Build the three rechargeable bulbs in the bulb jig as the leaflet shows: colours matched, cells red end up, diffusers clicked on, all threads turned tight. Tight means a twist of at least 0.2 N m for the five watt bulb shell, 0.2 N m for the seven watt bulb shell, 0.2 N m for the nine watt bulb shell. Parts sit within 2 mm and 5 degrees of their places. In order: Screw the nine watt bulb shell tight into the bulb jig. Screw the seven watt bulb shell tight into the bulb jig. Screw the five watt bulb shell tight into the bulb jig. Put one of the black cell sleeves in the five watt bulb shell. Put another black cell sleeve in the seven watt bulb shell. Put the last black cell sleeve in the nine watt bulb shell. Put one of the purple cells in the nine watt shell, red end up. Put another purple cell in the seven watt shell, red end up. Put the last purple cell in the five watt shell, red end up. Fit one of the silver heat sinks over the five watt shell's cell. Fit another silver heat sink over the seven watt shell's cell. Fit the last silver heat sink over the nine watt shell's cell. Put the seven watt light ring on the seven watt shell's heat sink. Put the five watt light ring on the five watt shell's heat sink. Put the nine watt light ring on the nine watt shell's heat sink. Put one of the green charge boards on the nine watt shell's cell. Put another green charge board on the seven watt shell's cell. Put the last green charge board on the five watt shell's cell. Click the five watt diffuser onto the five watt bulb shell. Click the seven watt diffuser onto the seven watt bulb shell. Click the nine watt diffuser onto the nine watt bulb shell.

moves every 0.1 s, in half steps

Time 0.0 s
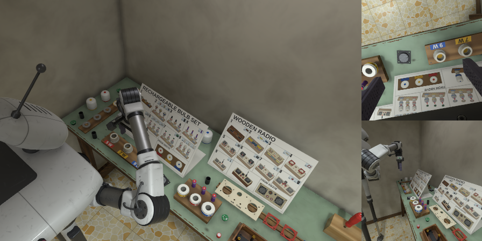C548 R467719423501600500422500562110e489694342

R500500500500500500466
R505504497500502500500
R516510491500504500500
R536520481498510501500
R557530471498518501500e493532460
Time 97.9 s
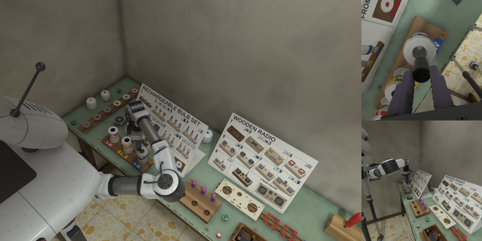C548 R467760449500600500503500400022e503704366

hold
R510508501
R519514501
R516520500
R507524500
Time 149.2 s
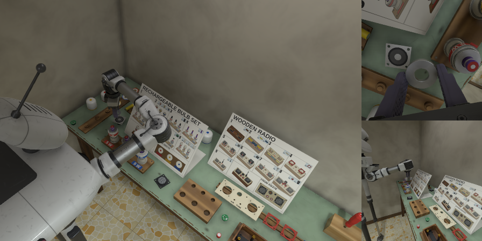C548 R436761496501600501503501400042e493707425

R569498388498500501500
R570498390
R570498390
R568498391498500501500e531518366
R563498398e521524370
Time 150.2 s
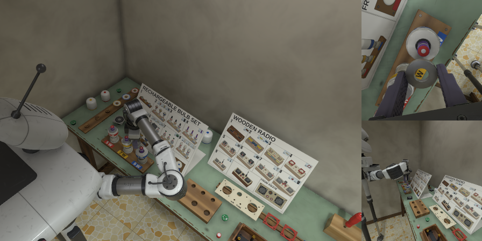C548 R465760450500600500502500400042e506713371

hold
hold
R508506498
R518514494
R524520493
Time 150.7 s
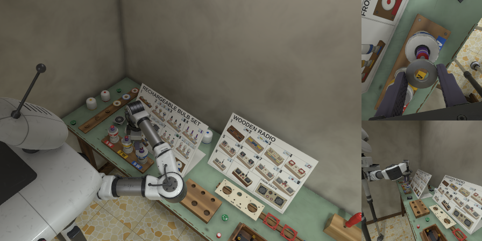C548 R467762450500600500502500400042e506714369

R525522492
R518520494
R508520498
R503524501
R500526500
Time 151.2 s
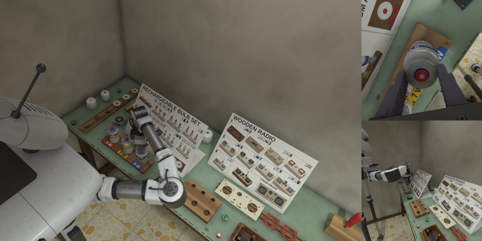C548 R471768449500600500502500400042e506718366

R500524500
R500522500
hold
R500504500
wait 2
R500502500500500500510
hold
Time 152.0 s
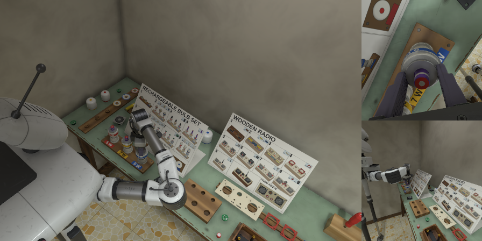C548 R471772449500600500502500400042e507720366

hold
hold
hold
hold
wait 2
R500486500
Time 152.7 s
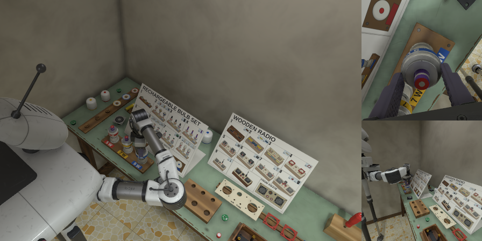C548 R471772449500600500502500400052e507720366

R500470500500500500508
R499450505e498480508
R494440517e498472524
R481456543e502474555
R469480569
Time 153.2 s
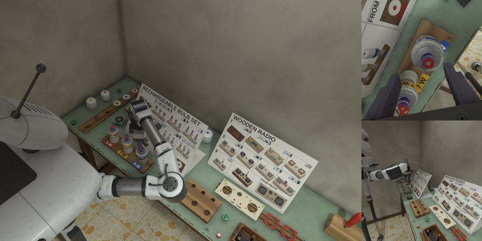C548 R469760453500600500502500400060e507714372

R457496593
R452502607
R448506614
R448506616
R448506616e463500626
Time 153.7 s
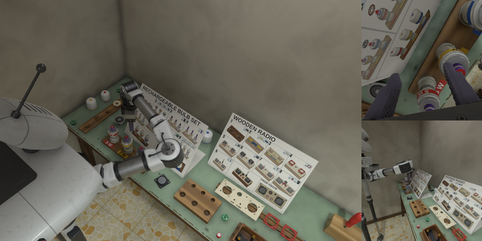C548 R456760482500600500502500400060e503709405

R448506616502500499500e453504622
R448508616e447504612
R448506616502500499500e438506608
R448506616
R448508616
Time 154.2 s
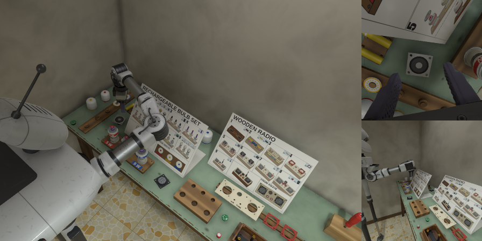C548 R441761513500600499503499400060e487711436

R449512615
R450520613502500499500
R454544603
R459570589
R474588562
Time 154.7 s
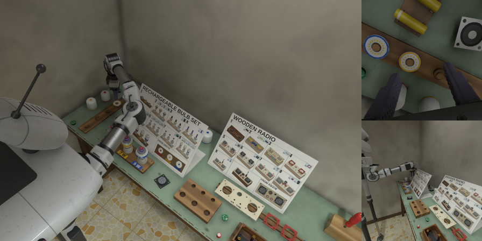C548 R427771542499600499503499400060e462718459

R486590536503500498500
R495572515
R500546504
R503522501
hold
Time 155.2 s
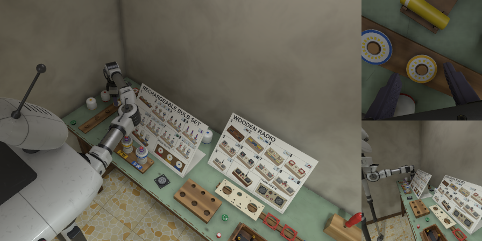C548 R425786547500600500502500400060e458726463

hold
hold
R498510501
R496520500
R496524500
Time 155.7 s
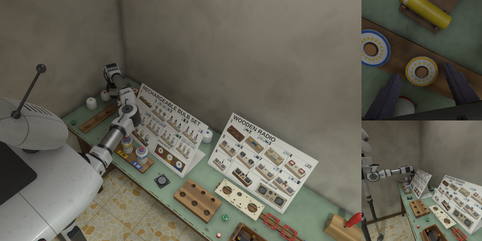C548 R425789547500600500502500400060e458727463

R497522499
R500514500
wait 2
R500500500500500500460
R500500500500500500460
R500500500500500500460
hold
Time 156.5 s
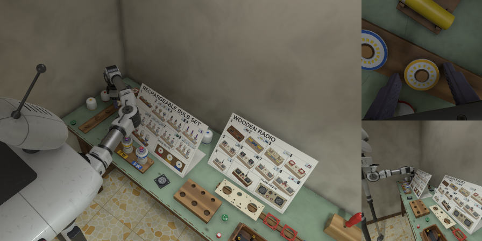C548 R425792547500600500502500400060e458729463

hold
R500500500500500500460
R500500500500500500490
R500500500500500500490
R500500500500500500490
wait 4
R500484500
R500464500
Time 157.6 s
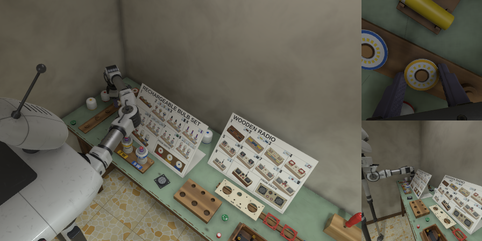C548 R425791547500600500502500400046e458728463

R502432492
R505408481
R510398454
R518406427
R525432400498500501500
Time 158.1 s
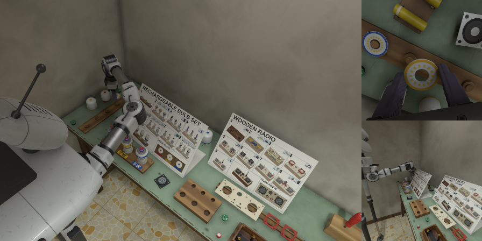C548 R427768537501600501503501400046e467715456

R530460381e592472420
R530482373e592484411
R531492371e584488407
R530496369497500502500
R530498369
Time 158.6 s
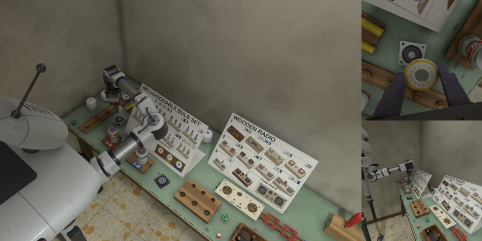C548 R435762504500600501503501400046e490709431

R530498369
R528498370
R527498380e545508395
R523498394e534508404
R517498423e522506427
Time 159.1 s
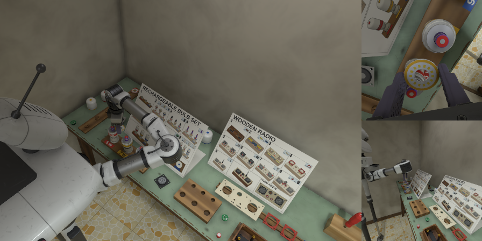C548 R443761471501600501503501400046e503709403

R511498452498500501500e512506453
R506500478e506502475
R501502495e502500492
hold
hold
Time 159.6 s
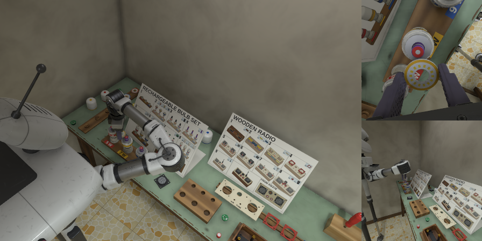C548 R445761464500600500503500400046e504709397

R512506500
R523516500
R528522500
R528524500
R519524501
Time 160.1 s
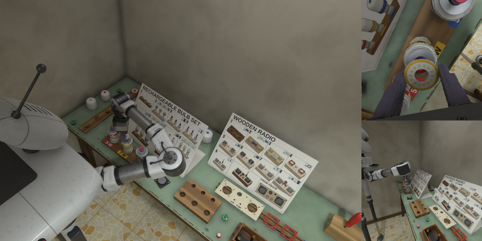C548 R450766464500600500503500400046e506712393

R506524499
R500524500
R500524500
R500516500
hold
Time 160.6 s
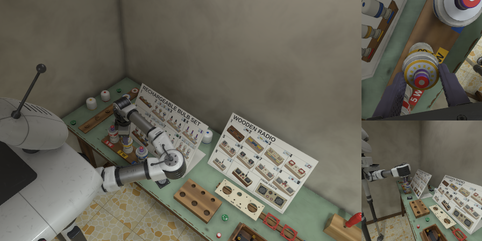C548 R451771464500600500503500400046e506715393

hold
R500502500500500500510
hold
hold
hold
hold
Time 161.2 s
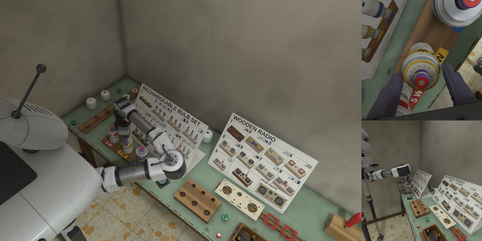C548 R451772464500600500503500400056e506715393

hold
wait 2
R500490500
R500476500
R500458500
R501446502
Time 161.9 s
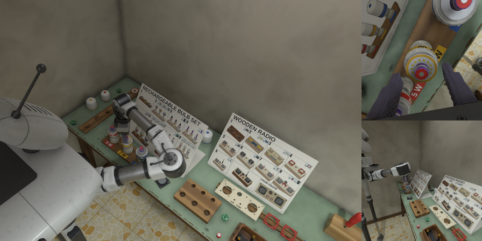C548 R451765464500600500503500400056e506712393

R501454502e497486499
R500470500
R500486500
hold
hold
hold
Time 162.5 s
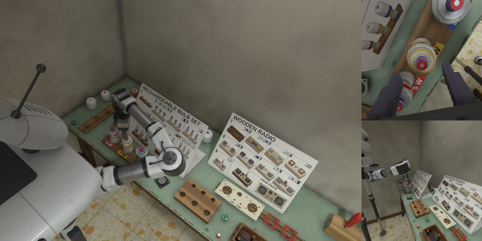C548 R451759464500600500503500400056e505710392

B501502500
B505509500
B510519500
B515527500
B518532500
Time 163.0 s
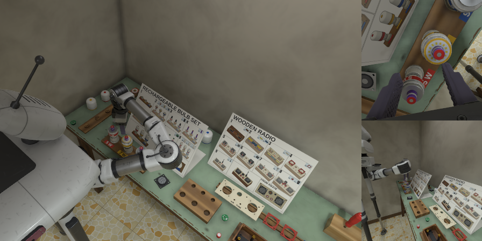C548 R447759474500600500503500400056e502710400

B519534500
B518532500
B515527500
B511519500
B506510500
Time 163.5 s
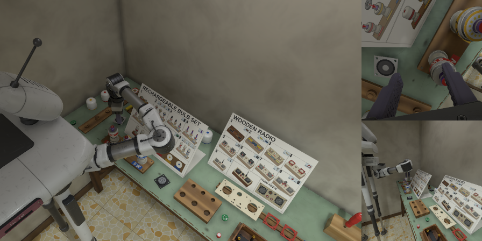C548 R441759489500600500503500400056e495710417

hold
hold
hold
hold
hold
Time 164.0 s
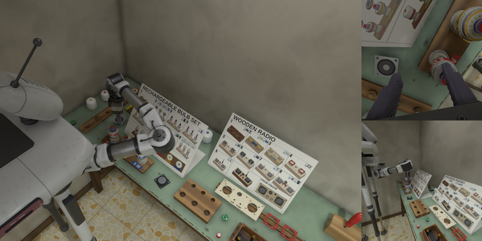C548 R441759489500600500503500400056e495710417

hold
R500498500
R500488504
R503476512
R504478535
R505486564
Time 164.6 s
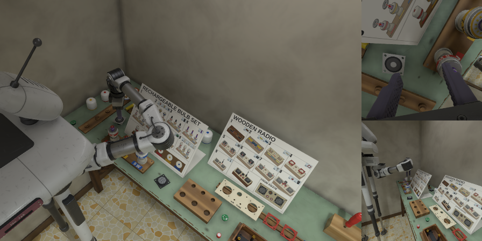C548 R441755495500600500503500400056e494708420

R507496595
R511504614
R512508623
R512508627e463512598
R512506627e457516597
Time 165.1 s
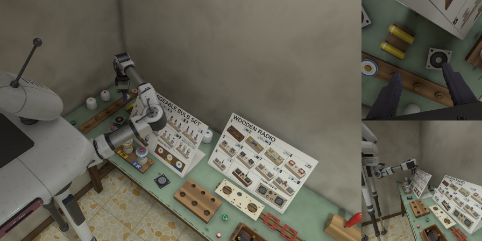C548 R444756526499600499503499400056e487708444

R512508627501500497500
R512508627
R512510627
R512522623
R511540618
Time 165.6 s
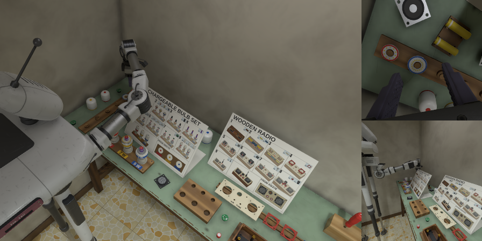C548 R447759560499600499503499400056e468712471

R510566601
R508588581
R506598554
R503596528
R503572512
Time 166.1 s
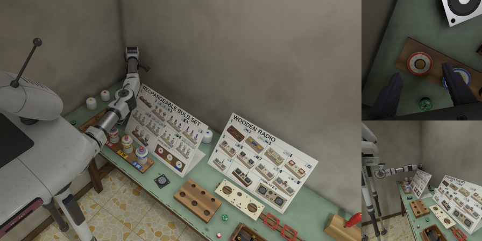C548 R449782576500600499502499400056e451726486

R500544504
R501520502
R500508500
R500502500
hold
hold
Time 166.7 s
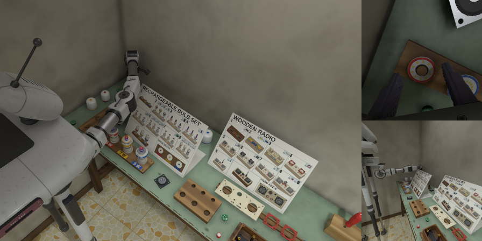C548 R449786576500600500502500400056e451729486

Re498490501
Re496476500
Re495472499
Re495476499
R502500499e493474500
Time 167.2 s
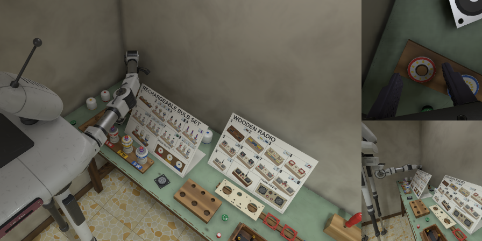C548 R449786576500600500503500400056e450724486

Re489474502
R502498499
Re493488504
hold
hold
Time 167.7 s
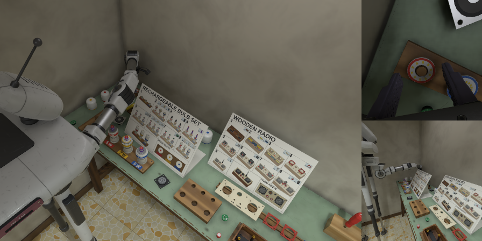C548 R449786576500600500503500400056e448719487

hold
R498510501
R496520500
R496526500
R498522501
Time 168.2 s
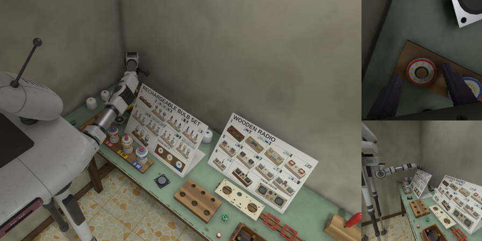C548 R448790576500600500503500400056e448721487

R498514501
hold
hold
R500500500500500500460
R500500500500500500460
R500500500500500500460
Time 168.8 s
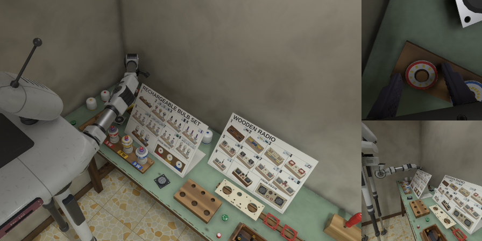C548 R448792577500600500503500400047e448722487

hold
R500500500500500500460
R500500500500500500490
R500500500500500500490
R500500500500500500490
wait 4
R500484500
R500466500
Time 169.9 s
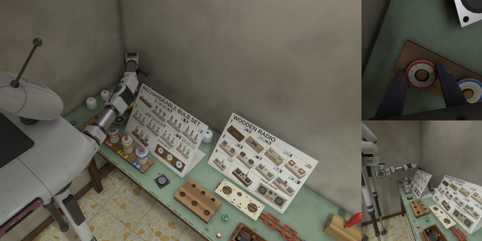C548 R448789577500600500503500400042e448721487

R499436494500502500500
R497412483500504500500
R492400458500506500500
R485406430498506501500e558414436
R478430404498506501500e579436421
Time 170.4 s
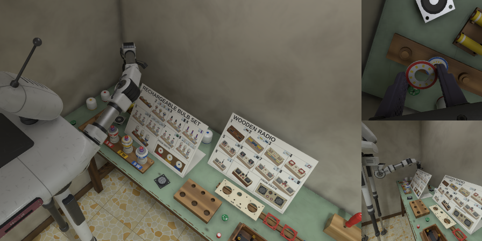C548 R445766565501600501498501400042e455704478

R473458386498506501500e593472413
R469480377498506501500e596506411
R470492374499506503500e589524415
R470496374499506503500e576530421
R470496374498506501500e558512422
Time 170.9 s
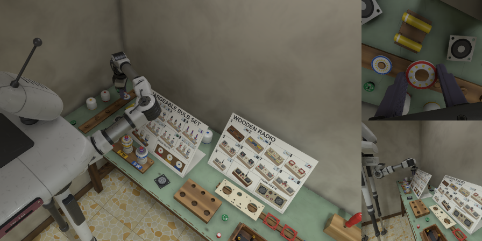C548 R438762532501600501493501400042e479704454

R469496372498506501500e543492419
R469496372497506502500e538490418
R467498373e539520428
R468498375499504503500e534518427
R473498383498506501500e525504428
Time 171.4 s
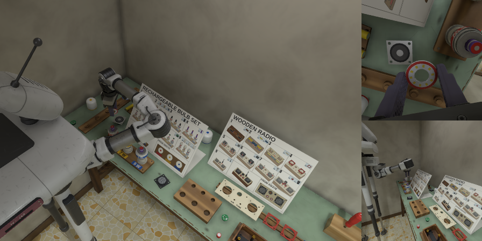C548 R430761497501600501488501401042e490704432

R474498397498506501500
R481498428
R488500456
R495500480
R499500494498502501500
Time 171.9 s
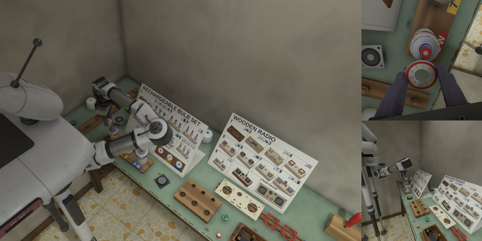C548 R427761483501600500485500401042e492703421

hold
hold
R508508493
R516516488
R521522485
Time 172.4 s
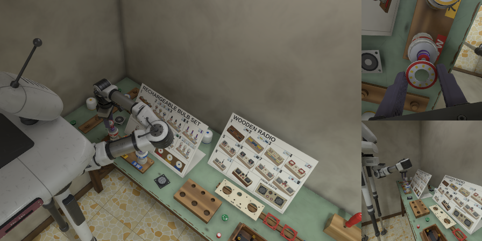C548 R429763481501600500485500401042e493704419

R521524485
R514522492
R505522497
R500524500
R500522500
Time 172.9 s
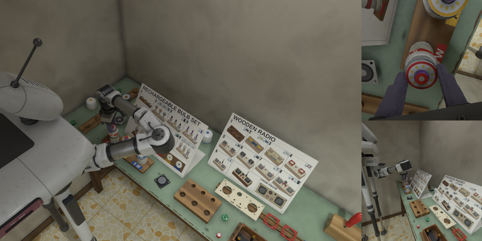C548 R431770480501600500485500401042e495707416

R500514500
hold
hold
R499502498498498501510
hold
R498502501500500500500
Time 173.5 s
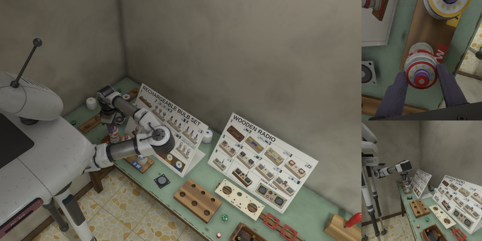C548 R431771480501600500485500401042e495708416

hold
hold
hold
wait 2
R500486500e504502495
R501468502500500500512
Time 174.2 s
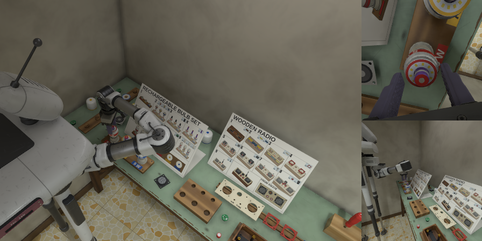C548 R431770480501600500485500401052e495708416

R502452508
R501446522
R504462554
R507486584
R508502609e483508586
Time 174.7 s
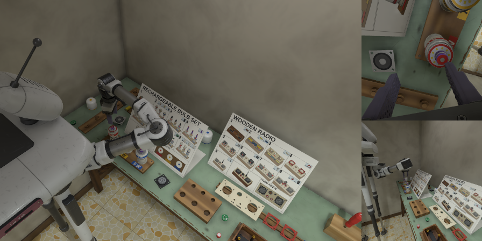C548 R432760491500600500485500401064e492704424

R509506622
R509508627
R509508627
R509508627
R510510628
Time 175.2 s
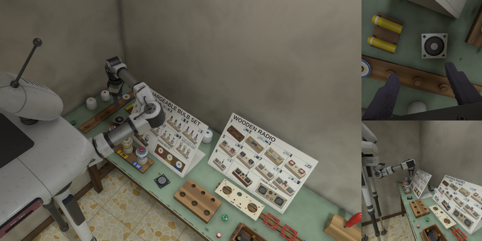C548 R434761525500600499485499401064e483707449

R510514628
R508522625
R508546613
R507570598
R504588567501500497500
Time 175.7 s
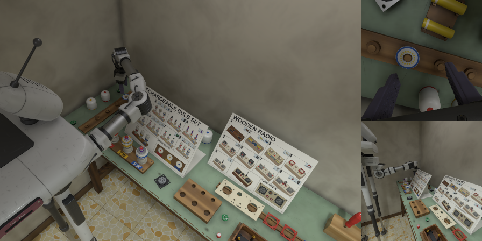C548 R436770556499600499485499401064e468715472

R503592537
R503572517
R501546506
R498522501
R500506500
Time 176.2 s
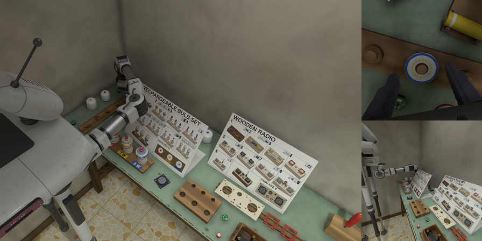C548 R437786562500600499485499401064e465724476

hold
hold
R500510500
R500520500
R497526499
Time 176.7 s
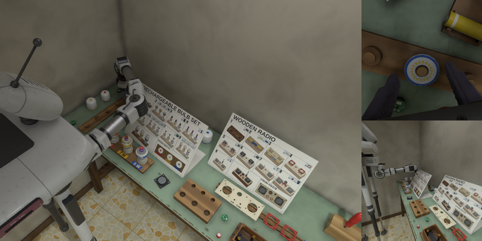C548 R437788562500600499485500401064e465725476

R497522499
R500512500
hold
hold
R500500500500500500460
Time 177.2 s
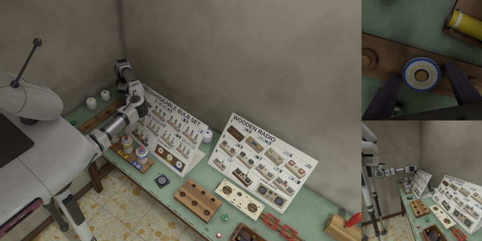C548 R437791562500600500485500401064e465726477

R500500500500500500460
R500500500500500500460
R500500500500500500460
R500500500500500500490
R500500500500500500490
R500500500500500500490
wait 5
R500486500
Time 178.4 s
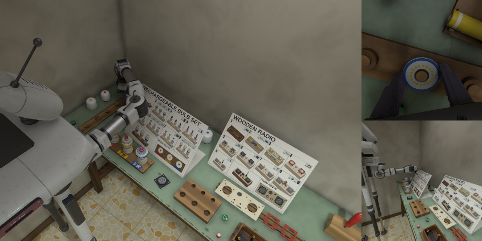C548 R437792562500600500485500401049e465726477

R500466500500502500500
R500434493502506499500
R502408480500510500500
R506398455500514500500
R509406428500516500500e548450439
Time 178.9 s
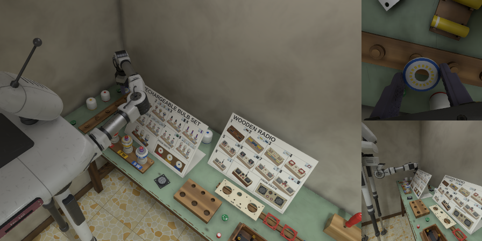C548 R437773557501600500478501402049e468715472

R512434398498516501500
R513462379498516501500
R513484372499514503500
R514494369498514504500
R517498367497516502500
